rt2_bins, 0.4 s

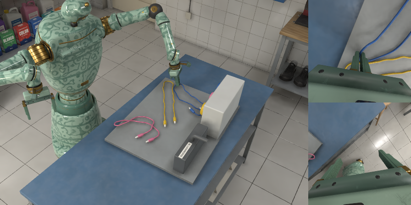R 417 -429 986, 19 -6 -98, -33 -94 -1, 110. L 575 414 796, 22 9 -97, 40 -92 0, 5. Base. Camera 1546 -928 2057, -49 57 -65, 73 68 4

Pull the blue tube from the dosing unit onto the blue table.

0 128 128 128 128 128 128 0 106 154 129 128 128 136 241 128 128 128
